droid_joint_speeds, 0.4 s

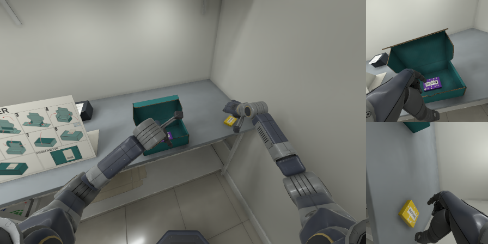R joints 37 54 -54 66 39 -50 -49, 705 -282 864, 46 -40 -79, 66 75 1, 53, tips 15 0 124, 15 93 126, 6 43 74, -10 40 66, -22 39 60. L joints 28 46 -67 112 12 -102 86, 496 80 916, 17 -29 -94, -86 -52 0, 55, tips 15 1 125, 15 -94 125, 6 -43 74, -10 -40 66, -22 -39 59. Torso joints 532. Base. Camera 115 0 1395, 71 0 -71, 1 -100 0

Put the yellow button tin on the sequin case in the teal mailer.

[-0.01, 0.00, 0.00, 0.00, -0.01, 0.00, 0.02, 0.45, 0.000, 0.000, 0.000, 0.000, 0.000, 0.000, 0.000, 0.000, 0.000, 0.000, 0.000, 0.000, 0.000, 0.000, 0.000, 0.00, 0.00, 0.00, 0.00, 0.00, 0.00, 0.00, 0.43, 0.000, 0.000, 0.000, 0.000, 0.000, 0.000, 0.000, 0.000, 0.000, 0.000, 0.000, 0.000, 0.000, 0.000, 0.000, 0.000, 0.000, 0.000, 0.000]
